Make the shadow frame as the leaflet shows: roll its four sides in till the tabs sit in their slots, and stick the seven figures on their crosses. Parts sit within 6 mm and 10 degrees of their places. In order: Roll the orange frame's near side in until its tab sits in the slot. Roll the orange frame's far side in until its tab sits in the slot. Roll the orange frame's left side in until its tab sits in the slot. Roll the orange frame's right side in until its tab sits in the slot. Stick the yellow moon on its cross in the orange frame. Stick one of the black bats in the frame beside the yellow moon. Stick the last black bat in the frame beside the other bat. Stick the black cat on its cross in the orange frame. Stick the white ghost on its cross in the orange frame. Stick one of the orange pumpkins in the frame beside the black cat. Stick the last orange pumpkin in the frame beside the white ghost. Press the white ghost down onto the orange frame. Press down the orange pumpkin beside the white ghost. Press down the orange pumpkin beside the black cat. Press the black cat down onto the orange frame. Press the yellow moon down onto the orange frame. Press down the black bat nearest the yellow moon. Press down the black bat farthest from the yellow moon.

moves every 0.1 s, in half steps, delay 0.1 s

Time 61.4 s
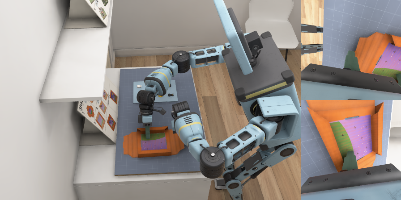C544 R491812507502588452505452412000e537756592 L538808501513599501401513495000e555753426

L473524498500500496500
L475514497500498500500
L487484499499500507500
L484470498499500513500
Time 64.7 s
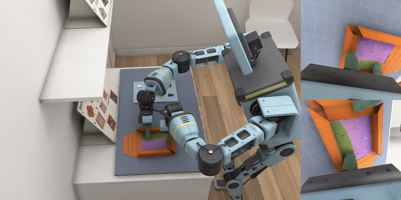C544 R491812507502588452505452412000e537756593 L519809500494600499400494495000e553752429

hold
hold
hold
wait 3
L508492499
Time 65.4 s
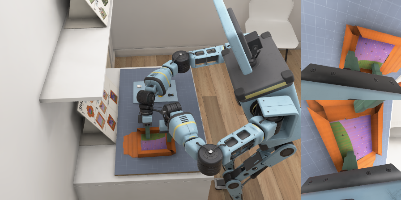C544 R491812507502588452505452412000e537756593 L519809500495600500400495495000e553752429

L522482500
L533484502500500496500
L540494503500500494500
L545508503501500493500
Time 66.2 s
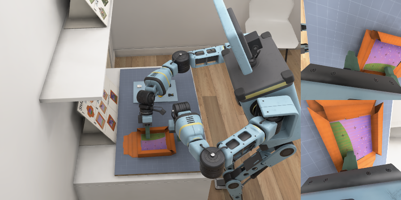C544 R491812507502588452505452412000e537756592 L532811501500600500400500495000e555753426

L468510496501500491500
L466498497501500487500
L471490499502500484500
L469490498501500487500
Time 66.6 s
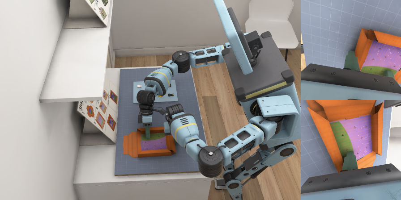C544 R491812507502588452505452412000e537756592 L527811500510600501401510495000e553753429

L464492497501500491500
L464496497
L471502497
L480506499
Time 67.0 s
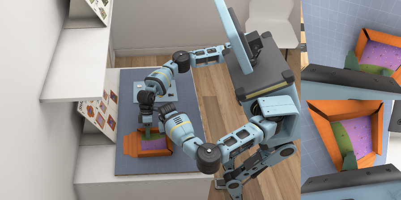C544 R491812507502588452505452412000e537756592 L523809500515599501401515495000e552753431

hold
hold
hold
R500514500 L503500501
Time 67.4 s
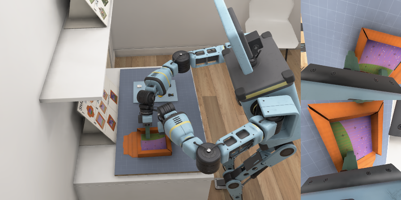C544 R491812507502588452505452412000e537756592 L523809500515599501401515495000e552753431

R500500500 L516490496
R500482500 L517478474
R500464500 L509472447
R503444503 L489470425501500502500
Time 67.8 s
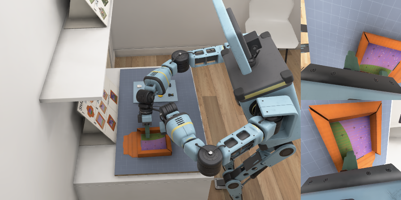C544 R490809507503588453505453412000e537753593 L525805494514599501401514495000e555751426

R504440516 L466472417500500504500e534478456
R508458542 L426482429497500510500e514480481
R515486567 L391496449498500516500e491492510
R520500580 L371502475499500518500e471498535
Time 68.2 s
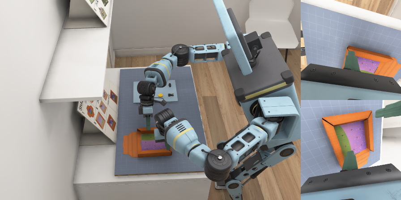C544 R493800515502588453505453412000e536748603 L510801480507600500400507495000e558748421

R528502575 L363504493499500518500e458500556
R541506537 L365504514497500519500e447500578
R552506494 L368504532498500520500e446500591
R548504459 L377504548499500518500e450500605
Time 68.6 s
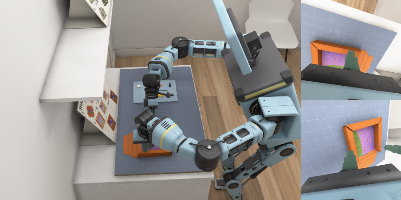C544 R501800524502588453505453412000e538747616 L482802482494600500400494495000e548747437

R536504440 L386504555498500516500e451502619
R528502437 L402502557500500515500e461500617
R521504446 L421502554499500513500
R514502460 L446502542
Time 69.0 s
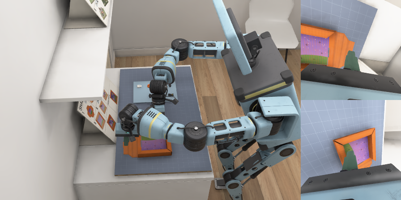C544 R507801511503588453505453412000e536747607 L461802493484599499401484495000e540747461

R508502477 L470504527498500505500
R503500490 L486502514500500504500
hold
hold
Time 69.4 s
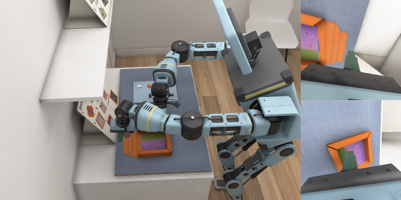C544 R508801508503588453505453412000e536747604 L457802496482598499402482495000e539747470

L500502500
hold
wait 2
L501500502
hold
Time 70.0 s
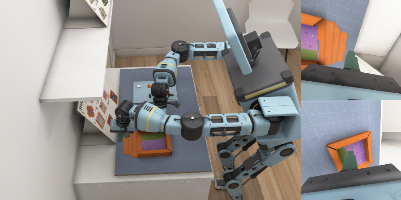C544 R508801508503588453505453412000e536747604 L457802497482598499402482495000e539748470

hold
R500524500 L497524503
R497546499e500518496 L495546504
R497552499 L496552506
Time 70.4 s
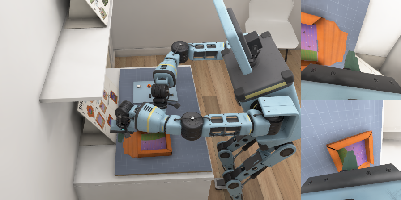C544 R508806508503588453505453412000e536749604 L457807497482598499402482495000e539750472

R497544499 L498540501
R502540499 L503530501
R500534500 L504520498
R500526500 L509512501
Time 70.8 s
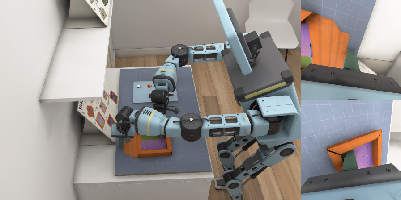C544 R508812508502588452505452412000e537753603 L457814498482598499402482495000e540754472

R500526500 L513506499499500498500
L511504500
L508504499500500496500
hold
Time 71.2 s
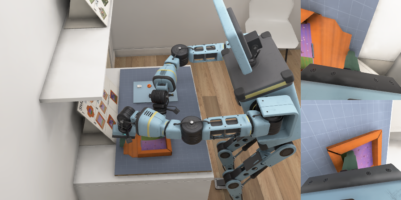C544 R508812508503588452505452413000e537753604 L458814498481598499402481495000e540754469

hold
L504508498
L504504498
L504482498
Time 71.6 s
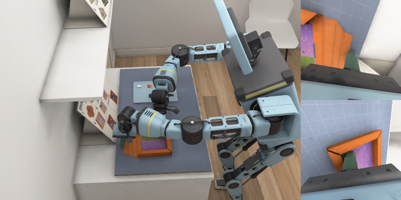C544 R508812508502588452505452413000e537753604 L459813498482598499402482495000e540754468

L506460500
L515440500500500496500
L526444500501500493500
L517464500
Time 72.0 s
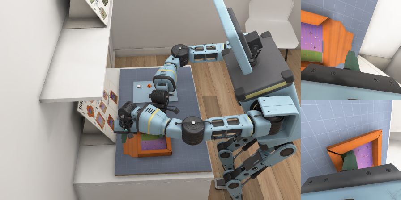C544 R508812508502588452505452413000e537753604 L463803498485599499401485495000e540749463

L504490498500500496500
hold
hold
L476516499500500504500
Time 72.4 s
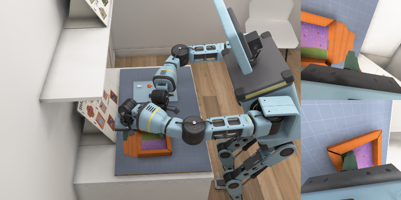C544 R508812508502588452505452413000e537753604 L463801498486599499401486495000e540748464

L455534497499500509500
L458550498499500509500
L471554497500500511500
L483546496
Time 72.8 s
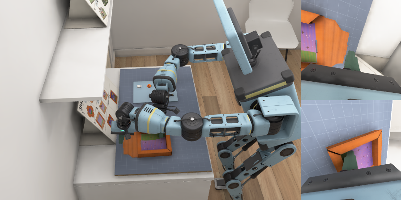C544 R508812508502588452505452413000e537753604 L456810498480598499402480495000e540753471

L494532496499500503500
L501516502
L507508501498500496500
L510506498500500494500
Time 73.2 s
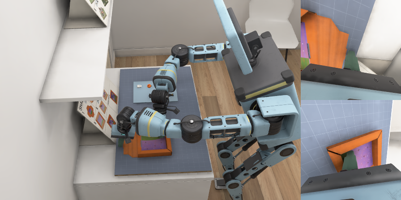C544 R508812508502588452505452412000e537753604 L456814498479598499402479495000e540755471

L513504499501500493500e499494492
hold
hold
L504504498
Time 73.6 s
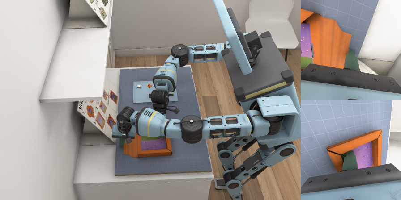C544 R508812508503588452505452412000e536753604 L458814498481598499402481495000e540754470

hold
hold
L506504500
L511506500
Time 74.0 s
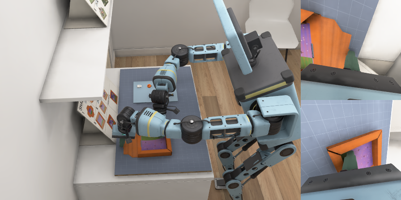C544 R508812508503588452505452413000e537753604 L458814498481598499402481495000e540754469

hold
hold
hold
hold
L497502499
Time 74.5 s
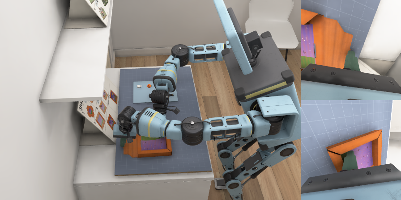C544 R508812508502588452505452413000e537753604 L459814498481598499402481495000e540754468

L493498499
L488498498500500500500
L486502497
L490512497501500502500
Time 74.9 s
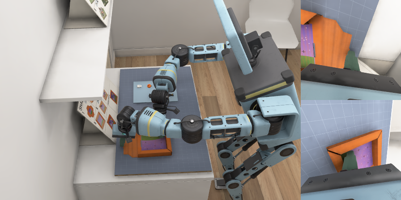C544 R508812508502588452505452413000e537753604 L458813498482598499402482495000e540753472

L497520499
L506516500498500496500
L513516499499500492500
L513516501
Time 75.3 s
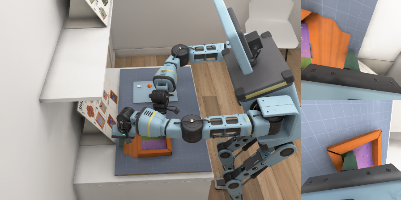C544 R508812508502588452505452412000e537753604 L457814498481598499402481495000e540754472

hold
L511516500
hold
hold
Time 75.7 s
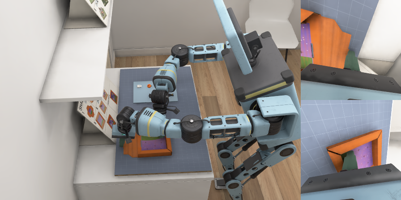C544 R508812508503588452505452413000e536753604 L458814498481598499402481495000e540754470

L513516501501502491500
L517516500
hold
L515516500
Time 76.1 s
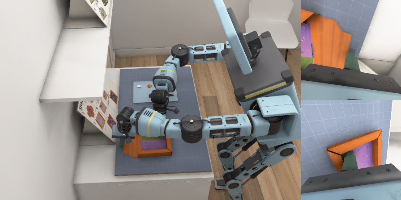C544 R508812508503588452505452413000e537753604 L458814498482598500402482495000e540754469

hold
hold
L504510500
L500500500498500496500
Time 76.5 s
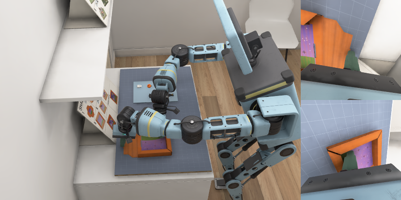C544 R508812508502588452505452413000e537753604 L459814498483599500402483496000e540754470

L493498499500500500500
L486498497500500504500
L488504498500500504500
L496510500
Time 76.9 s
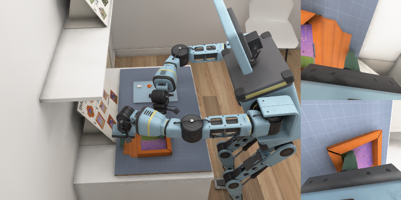C544 R508812508502588452505452412000e537753604 L457813498481598499402481496000e540754471

L502512499501498497500
L506506498500498496500
L506506500500500496500
hold
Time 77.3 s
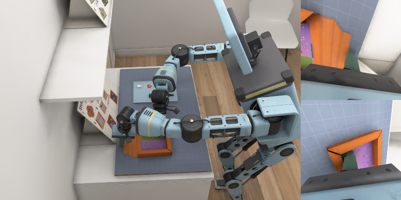C544 R508812508503588452505452413000e537753604 L458814498482598499402482495000e540754471

hold
hold
hold
hold
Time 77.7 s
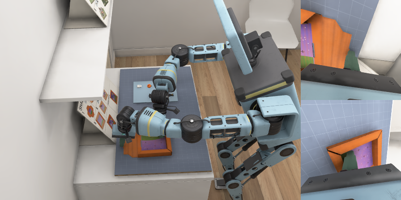C544 R508812508502588452505452412000e537753604 L458814498482598499402482495000e540754471

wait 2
L497502499
L495498498500500500500
L493498499
L493502499499500503500
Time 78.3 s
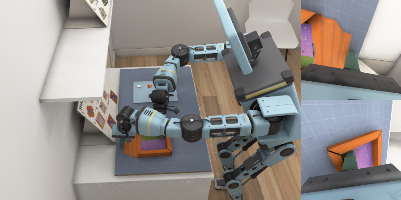C544 R508812508502588452505452413000e537753604 L458813498482598499402482495000e540754472

L496508500
L499514498
L504514498501500497500
L506512500502500495500
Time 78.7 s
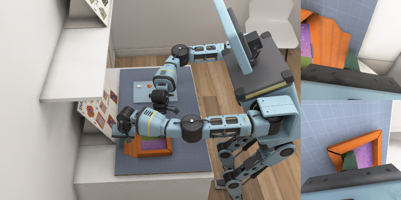C544 R508812508502588452505452412000e537753604 L457814498481598499402481495000e540754471

L508512499
L506512500
hold
hold
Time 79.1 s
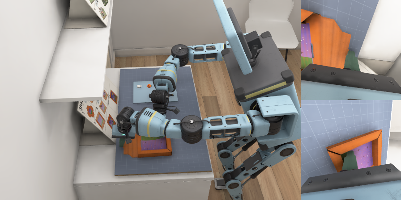C544 R508812508503588452505452413000e537753604 L458814498481598500402481495000e540754470

L509488501500500494500
L515464500
L524442501500500494500e501464465
L536444503501500493500
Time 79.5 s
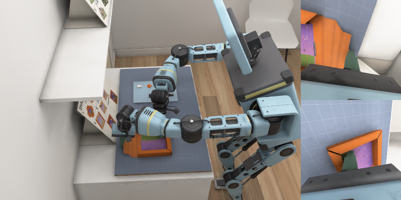C544 R508812508503588452505452413000e536753604 L459809498483598499402483495000e540750467

L527464502501500493500
hold
hold
hold
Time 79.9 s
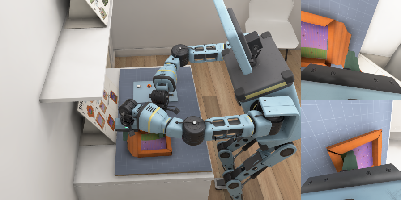C544 R508812508502588452505452412000e536753604 L463802498486599499401486495000e540748463

hold
L476518499499500503500
L455536497499500507500
L460556497499500509500
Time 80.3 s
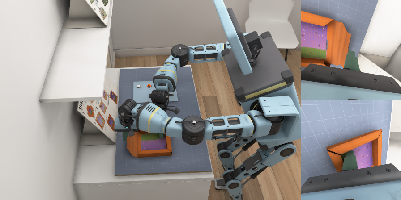C544 R508812508502588452505452412000e536753604 L460804498484599499401484495000e539749469

L475564497499500509500
L488546496
L495518498
L497504499501500502500
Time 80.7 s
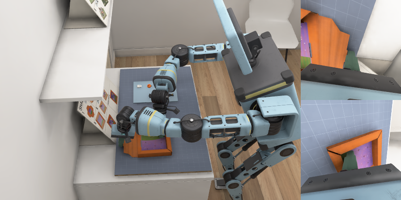C544 R508812508502588452505452412000e536753604 L456814497480598499402480495000e540754472

hold
hold
hold
hold
L495504498
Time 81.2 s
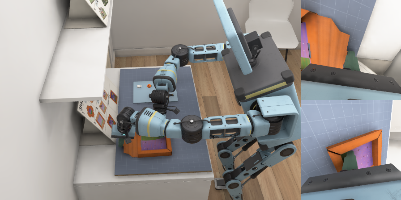C544 R508812508502588452505452412000e536753604 L456814498479598499402479495000e540754471

L494506496
hold
hold
L506506498500500496500
L514506498501500491500
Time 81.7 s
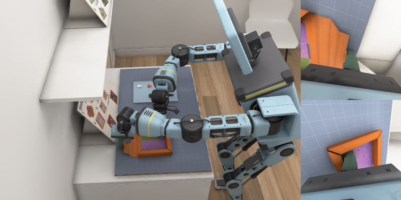C544 R508812508502588452505452413000e536753604 L456814497479598499402479495000e540754471

L515498500
L511488500
L513476499498500501500
L515472500
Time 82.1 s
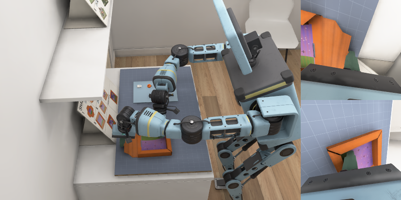C544 R508812508503588452505452413000e536753604 L458812497482598499402482495000e540753467

L520486501500500489500
L520506501502500480500
L520524501502500488500
L518528501501500502500e505506459
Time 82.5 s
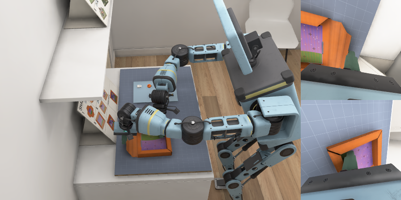C544 R508812508502588452505452413000e536753603 L462809498489599499401489495000e540752467

L513506499500500500500
L508482499501500491500
L513474501501500487500
L522476502500500485500
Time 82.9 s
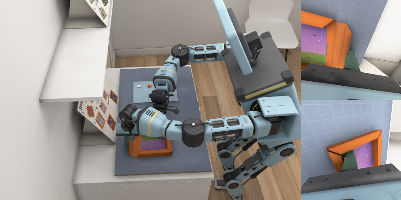C544 R508812508503588452505452413000e536753604 L465808498490600500401490495000e540750464

L529480501500502485500
L531482502500502485500
L533488502501500487500
L533494502503500490500
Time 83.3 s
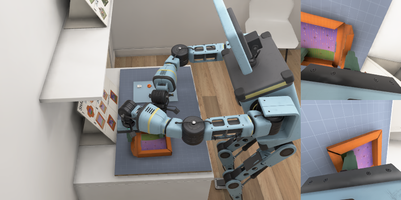C544 R508812508502588452505452413000e536753604 L471803498500600500400500495000e540748463

L527504502
L520514501
L515526500499500498500
L511536500
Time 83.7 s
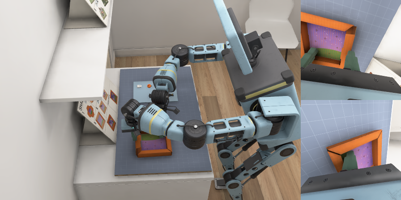C544 R508812508502588452505452412000e536753604 L476803498502600501400502495000e541749457

L508546499
L506542500500500496500
L504530500
L502518499
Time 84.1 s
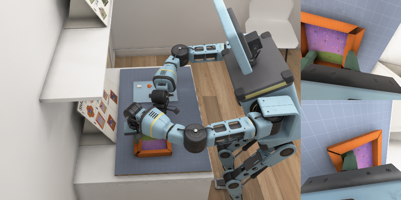C544 R508812508502588452505452412000e536753604 L478809498504600500400504495000e541752456

hold
L504514500500500496500
hold
hold
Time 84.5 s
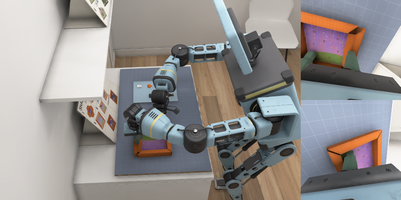C544 R508812508502588452505452413000e536753604 L478809498504600501400504495000e541752456

L502514499
hold
hold
L497512499
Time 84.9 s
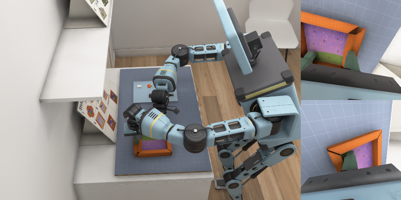C544 R508812508502588452505452413000e536753604 L478810498504600501400504495000e541753456

hold
hold
L500510500
hold
